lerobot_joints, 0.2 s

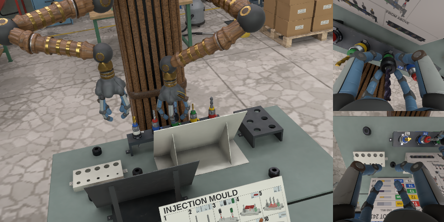R joints 70 88 -110 138 73 -77 25, 450 -282 1127, 0 1 -100, 70 71 1, 58, tips 0 -39 179, 39 0 179, 0 39 179, -39 0 179. L joints 13 85 -131 128 58 -63 -77, 350 -3 980, 0 0 -100, 93 -36 0, 57, tips 0 39 179, 39 -1 179, 0 -38 178, -39 0 179. Torso joints 560. Base. Camera 1718 -282 1884, -84 15 -53, 23 97 -10
{"right_j1.pos": 69.6, "right_j2.pos": 88.2, "right_j3.pos": -110.3, "right_j4.pos": 138.0, "right_j5.pos": 73.2, "right_j6.pos": -77.5, "right_j7.pos": 25.3, "right_grip.pos": 30, "right_thumb_x.pos": 0.0, "right_thumb_y.pos": -38.7, "right_thumb_z.pos": 178.9, "right_index_x.pos": 38.7, "right_index_y.pos": 0.2, "right_index_z.pos": 179.1, "right_middle_x.pos": -0.2, "right_middle_y.pos": 38.6, "right_middle_z.pos": 178.9, "right_ring_x.pos": -39.0, "right_ring_y.pos": -0.2, "right_ring_z.pos": 179.2, "left_j1.pos": 13.4, "left_j2.pos": 84.8, "left_j3.pos": -130.6, "left_j4.pos": 128.1, "left_j5.pos": 57.8, "left_j6.pos": -63.3, "left_j7.pos": -76.5, "left_grip.pos": 29, "left_thumb_x.pos": 0.0, "left_thumb_y.pos": 38.6, "left_thumb_z.pos": 178.9, "left_index_x.pos": 38.5, "left_index_y.pos": -0.5, "left_index_z.pos": 179.0, "left_middle_x.pos": -0.3, "left_middle_y.pos": -38.5, "left_middle_z.pos": 178.5, "left_ring_x.pos": -38.6, "left_ring_y.pos": -0.5, "left_ring_z.pos": 179.1, "t1.pos": 560.1, "forward.pos": 0.0, "left.pos": 0.0, "turn_left.pos": 0.0}

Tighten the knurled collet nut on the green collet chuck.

{"right_j1.pos": 69.5, "right_j2.pos": 88.2, "right_j3.pos": -110.2, "right_j4.pos": 138.0, "right_j5.pos": 73.2, "right_j6.pos": -77.5, "right_j7.pos": 25.4, "right_grip.pos": 29, "right_thumb_x.pos": 0.0, "right_thumb_y.pos": -38.7, "right_thumb_z.pos": 179.6, "right_index_x.pos": 38.8, "right_index_y.pos": 0.2, "right_index_z.pos": 179.1, "right_middle_x.pos": -0.2, "right_middle_y.pos": 38.5, "right_middle_z.pos": 179.3, "right_ring_x.pos": -39.1, "right_ring_y.pos": -0.2, "right_ring_z.pos": 179.1, "left_j1.pos": 17.7, "left_j2.pos": 79.6, "left_j3.pos": -127.5, "left_j4.pos": 128.4, "left_j5.pos": 56.1, "left_j6.pos": -69.4, "left_j7.pos": -56.1, "left_grip.pos": 30, "left_thumb_x.pos": 0.0, "left_thumb_y.pos": 38.1, "left_thumb_z.pos": 179.0, "left_index_x.pos": 38.6, "left_index_y.pos": -0.5, "left_index_z.pos": 178.9, "left_middle_x.pos": 0.0, "left_middle_y.pos": -37.9, "left_middle_z.pos": 178.4, "left_ring_x.pos": -38.0, "left_ring_y.pos": -0.5, "left_ring_z.pos": 178.4, "t1.pos": 560.0, "forward.pos": 0.1, "left.pos": 0.0, "turn_left.pos": 0.0}
